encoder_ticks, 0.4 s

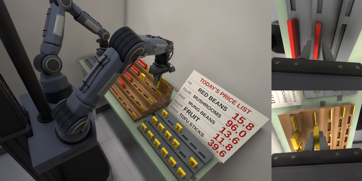R joints -14 40 -2 75 -20 70 -71, 551 -142 177, 0 -1 -100, -100 -1 0, 11. L joints 19 31 2 99 -28 47 -88, 456 349 62, -1 0 -100, 100 1 -1, 27. Torso joints 542. Base. Camera 26 -630 737, 45 59 -67, 83 -55 8
1891,2506,2026,2903,1821,2846,1241,11,2267,2404,2073,3174,1729,2587,1047,27,542,0,0,2048

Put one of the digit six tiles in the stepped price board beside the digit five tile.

1822,2578,2038,2859,1823,2844,1325,0,2267,2404,2073,3174,1729,2587,1048,27,542,0,0,2048
